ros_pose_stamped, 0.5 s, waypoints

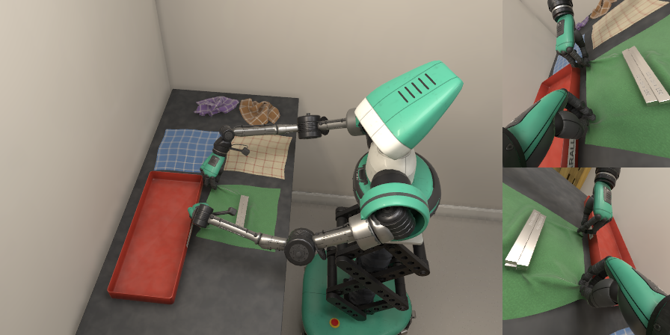R 643 -99 886, 5 0 -100, 42 91 2, 0, tips 17 46 122, 24 57 125, 3 51 123, -10 43 56, -22 42 51. L 646 94 884, 5 1 -100, -34 94 -1, 0, tips 16 -55 117, 26 -51 126, 5 -46 118, -10 -42 60, -21 -40 55. Base. Camera 352 1015 2229, 9 -67 -74, -99 -12 0
right_pose: {position: {x: 0.6434, y: -0.0987, z: 0.8862}, orientation: {x: 0.217, y: 0.976, z: 0.007, w: 0.025}}
right_gripper: {position: 0.0000}
right_thumb: {thumb_x: 0.0171, thumb_y: 0.0461, thumb_z: 0.1216}
right_index: {index_x: 0.0241, index_y: 0.0566, index_z: 0.1254}
right_middle: {middle_x: 0.0029, middle_y: 0.0507, middle_z: 0.1232}
right_ring: {ring_x: -0.0098, ring_y: 0.0432, ring_z: 0.0557}
right_little: {little_x: -0.0221, little_y: 0.0423, little_z: 0.0506}
left_pose: {position: {x: 0.6460, y: 0.0944, z: 0.8840}, orientation: {x: -0.174, y: 0.985, z: -0.001, w: 0.023}}
left_gripper: {position: 0.0000}
left_thumb: {thumb_x: 0.0161, thumb_y: -0.0554, thumb_z: 0.1166}
left_index: {index_x: 0.0263, index_y: -0.0513, index_z: 0.1258}
left_middle: {middle_x: 0.0046, middle_y: -0.0457, middle_z: 0.1184}
left_ring: {ring_x: -0.0099, ring_y: -0.0415, ring_z: 0.0601}
left_little: {little_x: -0.0212, little_y: -0.0399, little_z: 0.0546}
base: {forward: 0.0000, left: 0.0000, turn_left: 0.000}

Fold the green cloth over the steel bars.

right_pose: {position: {x: 0.6435, y: -0.0988, z: 0.8862}, orientation: {x: 0.217, y: 0.976, z: 0.007, w: 0.025}}
right_gripper: {position: 0.0544}
right_thumb: {thumb_x: 0.0153, thumb_y: -0.0041, thumb_z: 0.1253}
right_index: {index_x: 0.0172, index_y: 0.0998, index_z: 0.1257}
right_middle: {middle_x: 0.0062, middle_y: 0.0413, middle_z: 0.0781}
right_ring: {ring_x: -0.0097, ring_y: 0.0410, ring_z: 0.0633}
right_little: {little_x: -0.0212, little_y: 0.0398, little_z: 0.0551}
left_pose: {position: {x: 0.6460, y: 0.0944, z: 0.8839}, orientation: {x: -0.174, y: 0.985, z: -0.001, w: 0.023}}
left_thumb: {thumb_x: 0.0110, thumb_y: -0.0421, thumb_z: 0.1203}
left_index: {index_x: 0.0277, index_y: -0.0549, index_z: 0.1267}
left_middle: {middle_x: 0.0039, middle_y: -0.0546, middle_z: 0.1234}
left_ring: {ring_x: -0.0101, ring_y: -0.0415, ring_z: 0.0594}
left_little: {little_x: -0.0207, little_y: -0.0398, little_z: 0.0547}
base: {forward: 0.0000, left: 0.0001, turn_left: 0.000}
